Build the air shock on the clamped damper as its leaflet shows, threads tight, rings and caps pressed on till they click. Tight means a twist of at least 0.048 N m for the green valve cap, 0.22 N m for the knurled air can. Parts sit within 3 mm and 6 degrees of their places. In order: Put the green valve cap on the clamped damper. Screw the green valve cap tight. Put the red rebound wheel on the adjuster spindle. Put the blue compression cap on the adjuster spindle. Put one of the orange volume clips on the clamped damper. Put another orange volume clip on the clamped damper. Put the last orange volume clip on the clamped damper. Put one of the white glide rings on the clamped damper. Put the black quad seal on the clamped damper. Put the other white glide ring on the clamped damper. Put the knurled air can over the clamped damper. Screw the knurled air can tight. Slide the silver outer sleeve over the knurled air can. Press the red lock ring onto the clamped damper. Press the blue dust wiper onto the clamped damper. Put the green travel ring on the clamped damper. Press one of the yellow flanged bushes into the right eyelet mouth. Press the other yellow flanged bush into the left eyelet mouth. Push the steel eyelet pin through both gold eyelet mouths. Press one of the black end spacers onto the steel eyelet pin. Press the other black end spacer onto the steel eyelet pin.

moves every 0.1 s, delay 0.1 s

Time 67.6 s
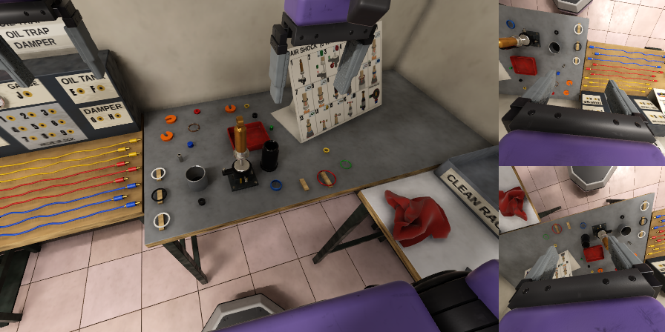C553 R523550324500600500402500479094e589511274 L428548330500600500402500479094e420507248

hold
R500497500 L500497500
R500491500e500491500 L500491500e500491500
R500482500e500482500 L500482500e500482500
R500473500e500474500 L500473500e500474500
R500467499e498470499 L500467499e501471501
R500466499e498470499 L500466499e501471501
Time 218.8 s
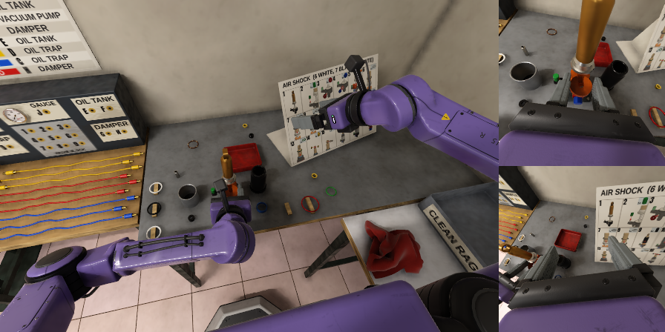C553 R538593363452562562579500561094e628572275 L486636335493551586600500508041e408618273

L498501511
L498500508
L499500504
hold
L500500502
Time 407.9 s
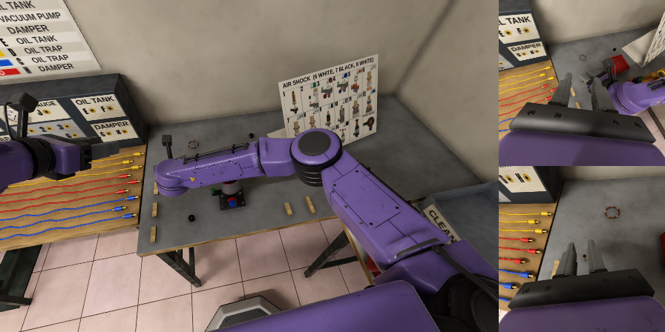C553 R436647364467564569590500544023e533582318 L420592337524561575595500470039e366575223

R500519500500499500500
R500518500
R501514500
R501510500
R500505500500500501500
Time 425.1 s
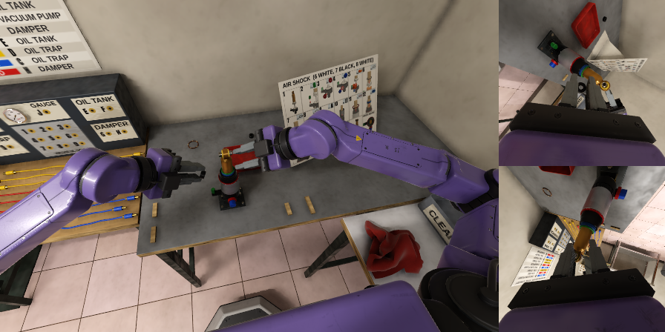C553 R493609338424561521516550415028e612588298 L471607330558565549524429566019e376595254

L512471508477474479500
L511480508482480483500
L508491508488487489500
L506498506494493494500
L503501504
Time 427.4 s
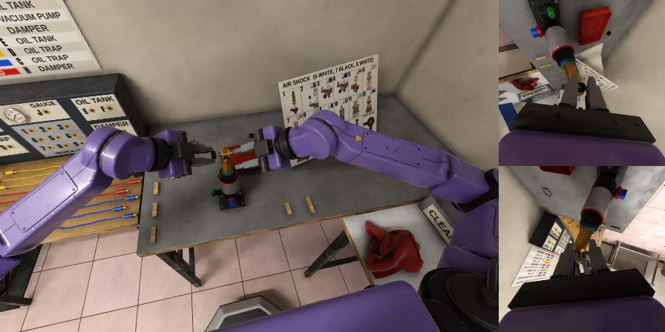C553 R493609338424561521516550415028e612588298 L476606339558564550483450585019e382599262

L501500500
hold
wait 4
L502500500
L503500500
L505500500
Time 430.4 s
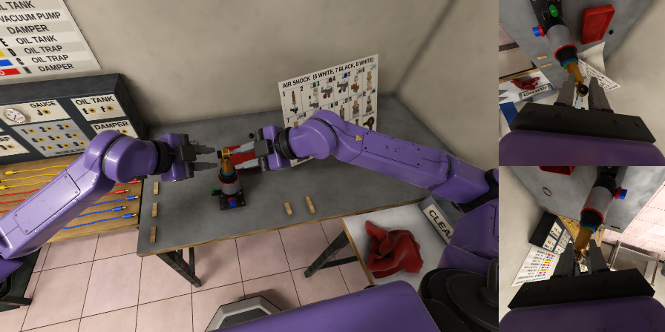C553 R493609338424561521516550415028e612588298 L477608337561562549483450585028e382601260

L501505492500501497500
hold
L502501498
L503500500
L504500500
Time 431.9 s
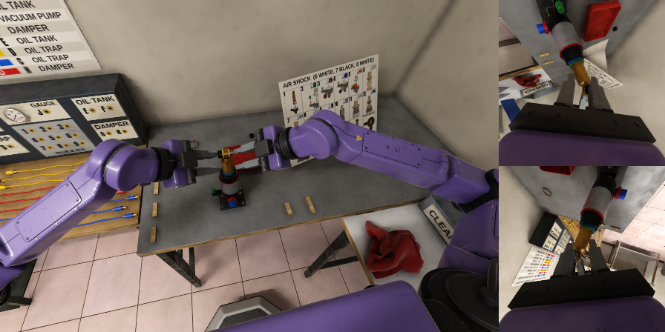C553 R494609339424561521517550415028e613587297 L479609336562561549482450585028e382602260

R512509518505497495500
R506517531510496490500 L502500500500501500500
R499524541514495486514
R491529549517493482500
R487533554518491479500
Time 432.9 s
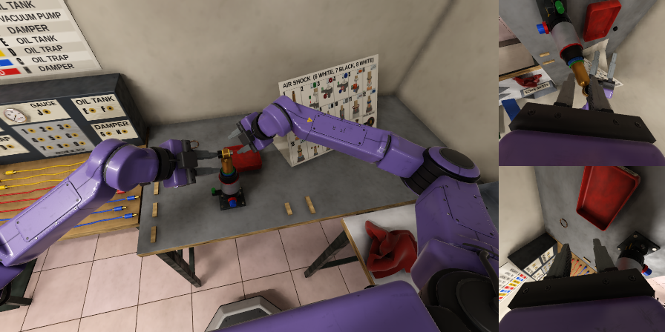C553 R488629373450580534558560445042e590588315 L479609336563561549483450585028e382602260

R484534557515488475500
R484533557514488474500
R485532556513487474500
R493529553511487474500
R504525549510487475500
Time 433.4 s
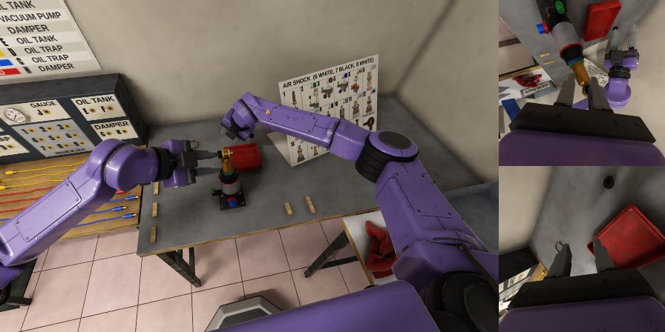C553 R482643396473587542585542468042e564586322 L479609336563561549483450585028e382602260

R521520544509487475500
R536515539508487475500
R547512534506487475500
R550509529505488477500
R543507522504491481500
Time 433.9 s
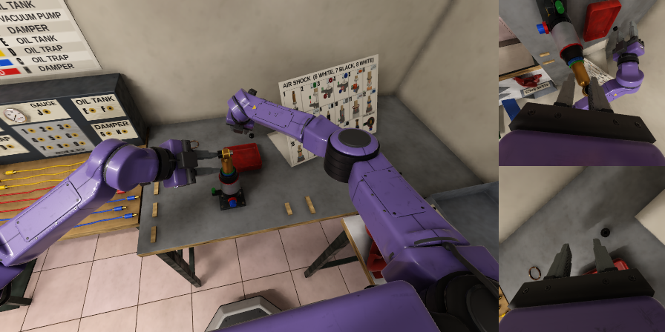C553 R497650412497588548599509489042e551585322 L479609336563561549483450585028e382602260

R532505516503494486500
R518503509
R509501505
R503500501500499499500
hold
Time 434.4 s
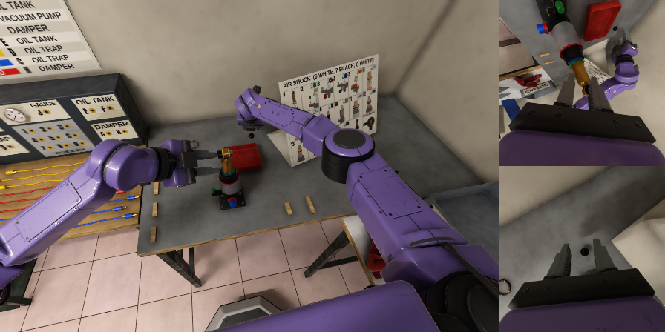C553 R503651416503587549600500493042e549585322 L479609336563561549483450585028e382602260

R501500500
hold
hold
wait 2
R500503500500500500489
R501506500
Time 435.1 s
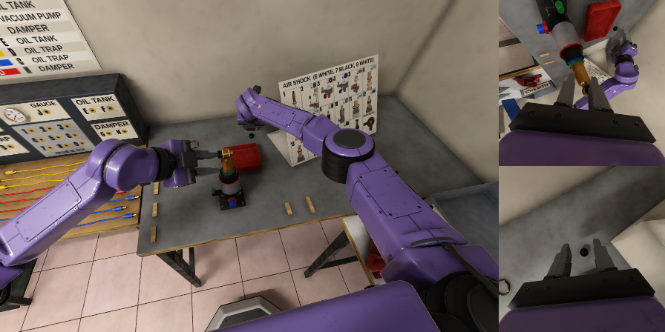C553 R503651416503587549600500494031e549585322 L479609336563561549483450585028e382602260

R501512500
R501516500501501500500
R501519500
R501518500
R501515500
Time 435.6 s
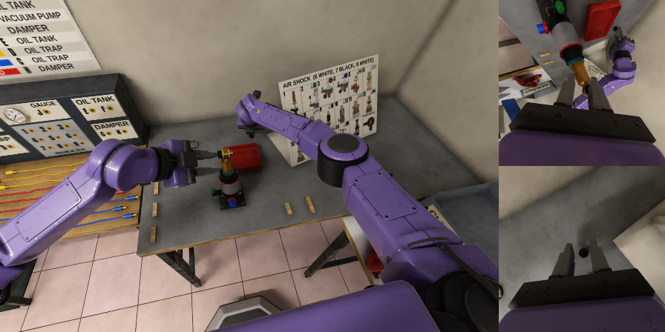C553 R503657416504587550600500493031e547588321 L479609336563561549483450585028e382602260

R501510500
hold
hold
hold
R501500500500500500480
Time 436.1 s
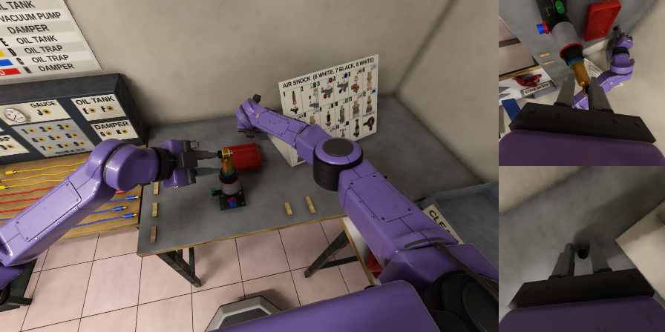C553 R503660416504587550600500493031e546590320 L479609336563561549483450585028e382602260

hold
hold
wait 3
R500495500
R500489499500500501500
R498477496500501504500
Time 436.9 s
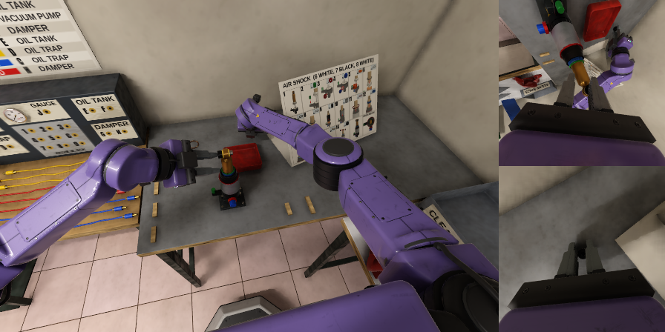C553 R503658415503587550600500493019e546589321 L479609336563561549483450585028e382602260

R495466490499502507500
R489454480499504514500
R483447471498505520500e553479505
R479443463497506525500
R476440459495507528500
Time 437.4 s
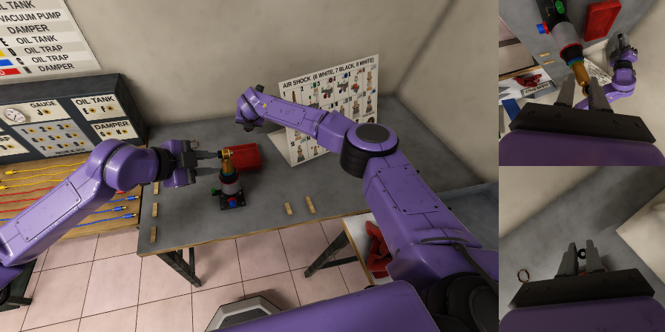C553 R497640406487586549597522487019e564581323 L479609336563561549483450585028e382602259

R475439457494507530500
R474438456493508530500
R475439455492507530500
R475439455490507530500
R475439455489506529500
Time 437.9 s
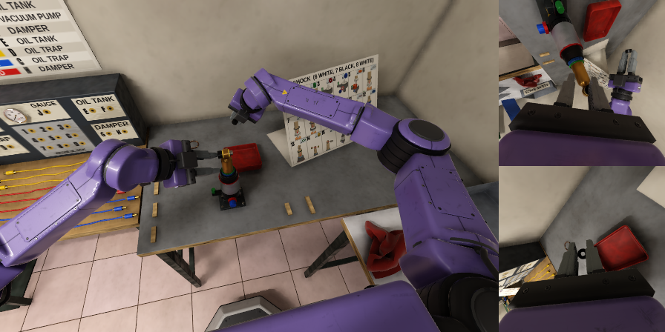C553 R488618390460580545580554475019e580578320 L479609336563561549483450585028e382602260

R475439455488505529500
R479443455487505528500
R485451453486504528500
R498465451485503527500e531519484
R510480447484503527500
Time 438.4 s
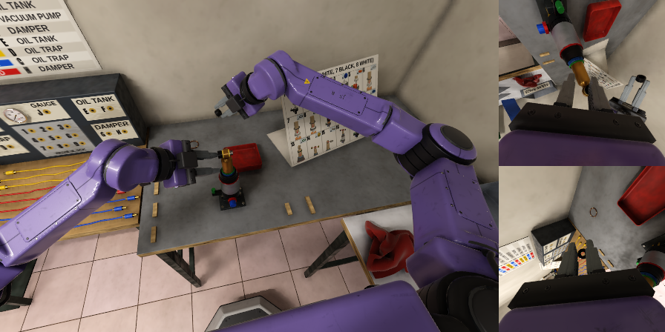C553 R481595370432565535550575457019e590580316 L479609336563561549483450585028e382602260

R523494444483502526500
R532504440482501526500
R536509439482500525500
R536511440482499524500e557503442
R530512449483499520500e547493448
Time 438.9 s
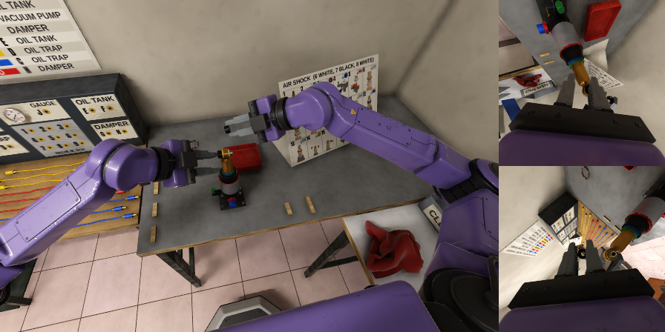C553 R491596349415547525525576440019e612588299 L479609335563561549483450585028e382602259

R522513461486499517500e535492457
R511511477490499511500
R504509490494499507500
R500506497
hold
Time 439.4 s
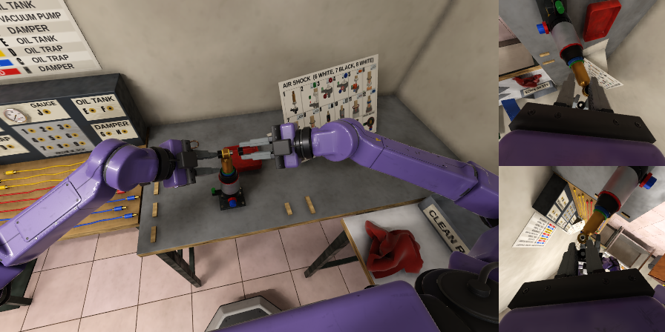C553 R496601338408536518514570430019e620587288 L479609336563561549483450585028e382602260

hold
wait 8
R502500500
hold
hold
hold
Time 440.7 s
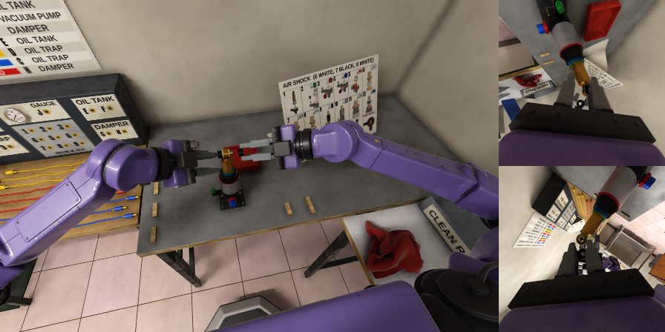C553 R496601339408536518514570430019e620587288 L479609336563561549483450585028e382602260

R500501502
R499504505
R498508509
R497512512
R496513512
R494512510
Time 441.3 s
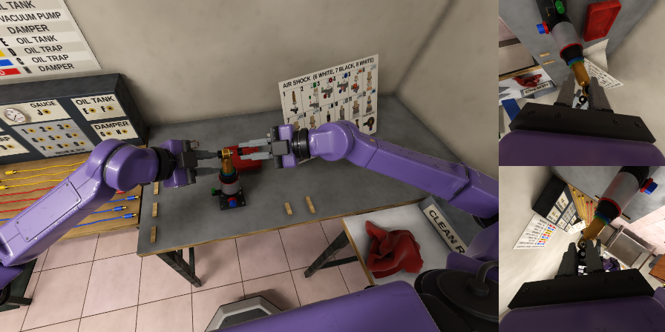C553 R495604342408536517514570430019e618589290 L479609336563561549483450585028e382602260

R495508507
R496504503
hold
hold
hold
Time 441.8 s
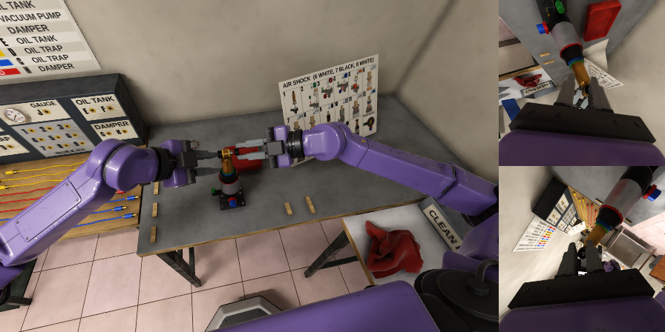C553 R493606343408536518514570430019e617590292 L479609336563561549483450585028e382602260

hold
R500500500
R499500500
R498500500
R497500499
R496500499
R495500499
R495500499
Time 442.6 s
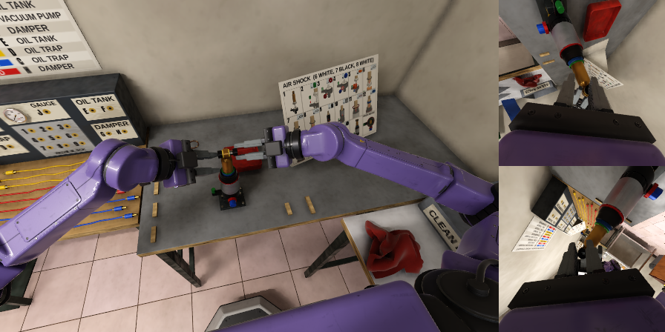C553 R492606343408536518514570430019e616591293 L479609336563561549483450585028e382602260

R495500499
hold
R498500499
hold
hold
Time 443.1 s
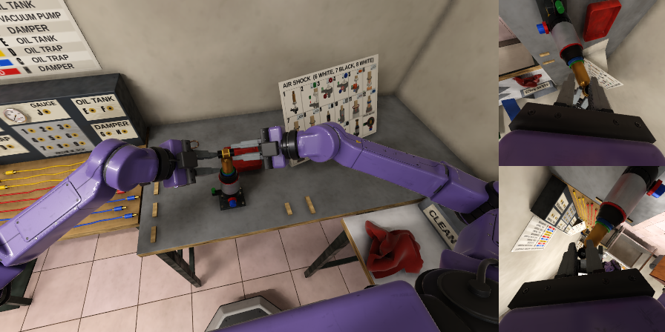C553 R490606343408536518514570430019e615591294 L479609336563561549483450585028e382602260

hold
R499500499500500500515
R499500499500500500509
hold
hold
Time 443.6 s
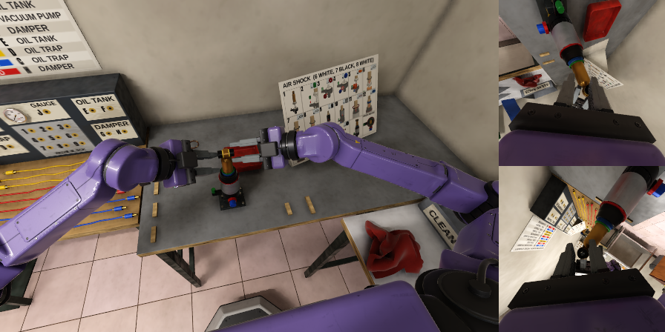C553 R490606343408536518514570430028e615591294 L479609336563561549483450585028e382602260

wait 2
R506499501 L498500499
R511498502501500500500 L492500499501501501500
R520497503504500498500 L482498498505503504500
R526496504509499496500 L472496497510506509500
R530494507518497492500 L464493497517511516500e478474477
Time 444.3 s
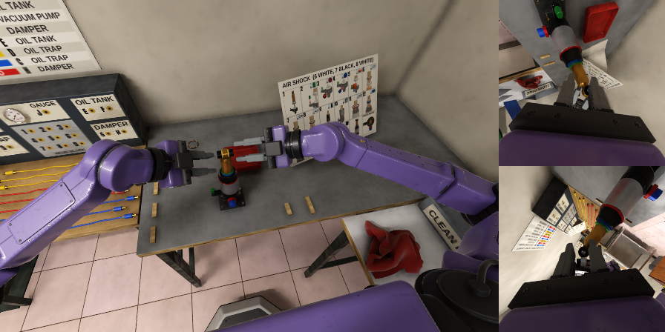C553 R496605344409537519516574434028e617589291 L473608335561561550489444582028e379600256

R530492510527495488500 L459491499523515522500
R529490513535493483500 L456489501527519528500
R527490515540492480500 L456488501529521532500
R526489515542491477500 L455486502529522534500
R525489515543489475500 L456487502529523535500
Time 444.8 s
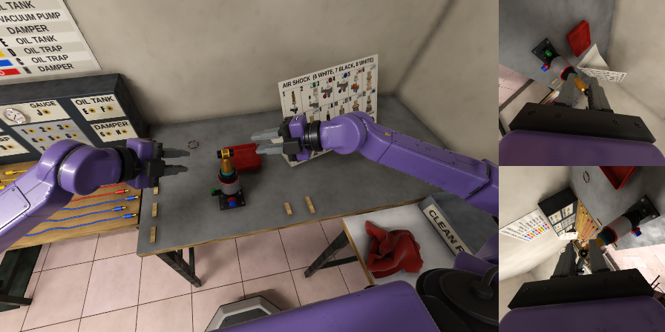C553 R507602349417546531541589479028e622582285 L455604335551563559535423552028e371589246

R526488515542488474500 L456487501527523536500
R526489515541487472500 L456487501527523538500
R526489515539486471500 L456486502525523539500
R526489515538486470500 L455486502524523539500
R526489515536485468500 L455486502522523540500
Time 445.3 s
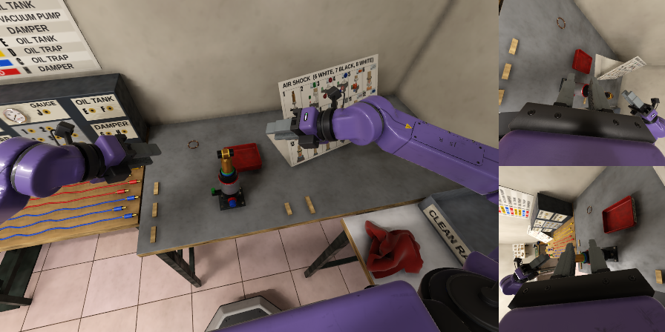C553 R518597355430555546571561535028e624577282 L438598336538563568582443507028e367580235

R526489515535484467500 L455486502521523540500
R526489514532484467500 L458487501519521539500
R524489513529485469500 L462488501517519537500
R519491510522488475500 L470490501513515530500
R513494507516491482500 L478493501509511522500
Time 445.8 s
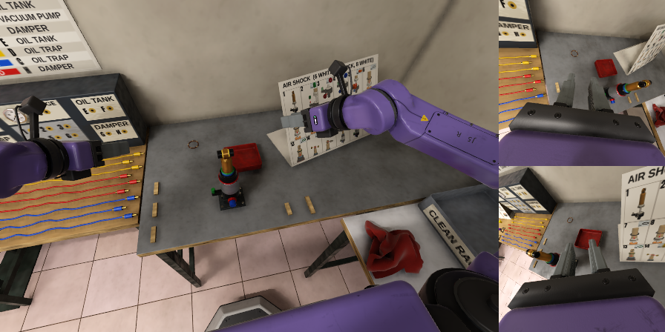C553 R527593360443561556576512564028e625575281 L423594336526562574596488475028e366575225

R508497505509495489500 L487496501
L494498500502503506500
L498500500
R500500500
L500500500
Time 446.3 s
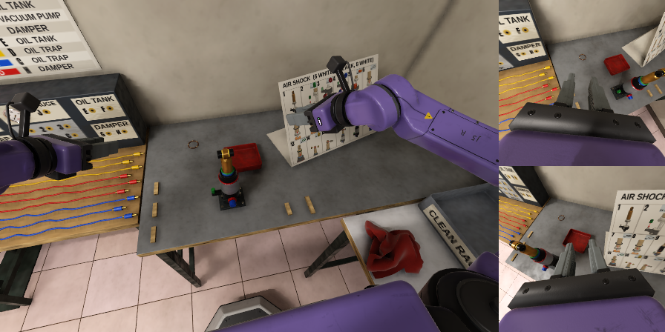C553 R529592361447562558574500568028e625574281 L420593337524562575595500470028e366574224

hold
hold
hold
R499500499
hold
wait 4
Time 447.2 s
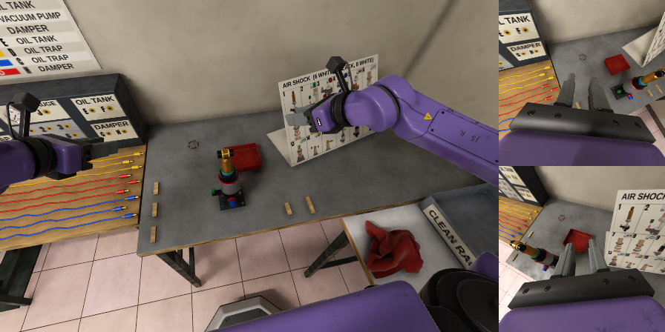C553 R528592361447562558574500568028e625574281 L420593337524562575595500470028e366574224

hold
hold
hold
hold
hold
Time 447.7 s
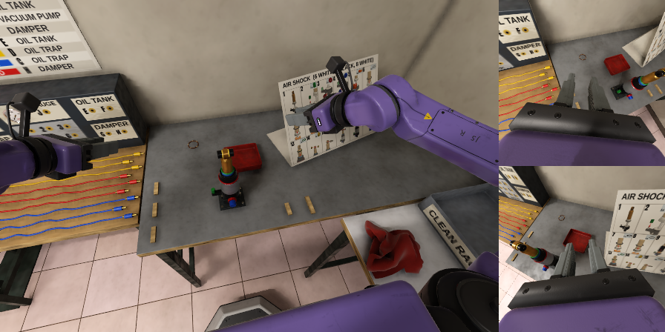C553 R528592361447562558574500568028e625574281 L420593337524562575595500470028e366574224

done
